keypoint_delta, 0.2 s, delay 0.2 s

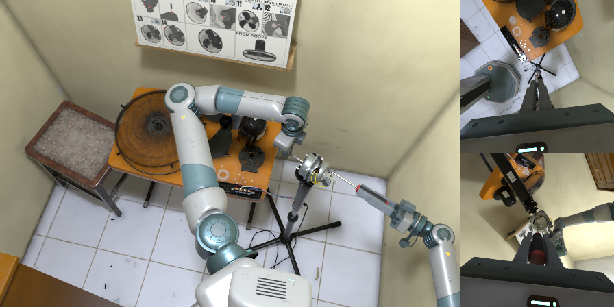R 383 1267 477, -81 -1 59, -44 -66 -61, 29. L 153 1271 619, 0 100 0, 59 0 81, 7. Base. Camera 2259, -3 90 44, 100 3 0

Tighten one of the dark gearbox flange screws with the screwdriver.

R503500499496493493505506505 L499500500497500495505500506 B500500500
